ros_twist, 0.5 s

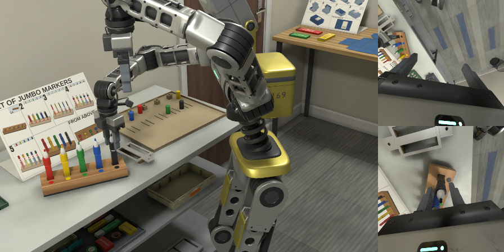R 475 -105 129, 0 0 -100, -66 75 0, 39. L 390 259 517, 0 0 -100, 0 100 0, 110. Base. Camera 361 1324 935, -10 -88 -47, -99 14 -4

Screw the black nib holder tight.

right_twist: {linear: {x: 0.000, y: 0.000, z: 0.000}, angular: {x: 0.00, y: 0.00, z: 0.05}}
right_gripper: {position: 0.021}
left_twist: {linear: {x: 0.000, y: 0.000, z: 0.000}, angular: {x: 0.00, y: 0.00, z: 0.00}}
left_gripper: {position: 0.110}
cmd_vel: {linear: {x: 0.000, y: 0.000}, angular: {z: 0.000}}
